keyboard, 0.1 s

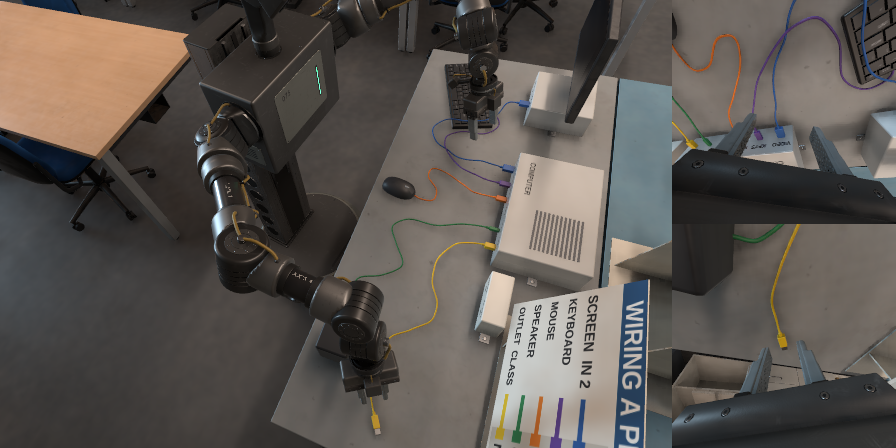R -10 937 141, 6 94 -33, 98 0 17, 36. L 339 877 841, 17 97 -19, 75 0 66, 75. Base. Camera 1868, -8 85 52, 100 10 0

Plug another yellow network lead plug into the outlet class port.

R> a1 f4 s4
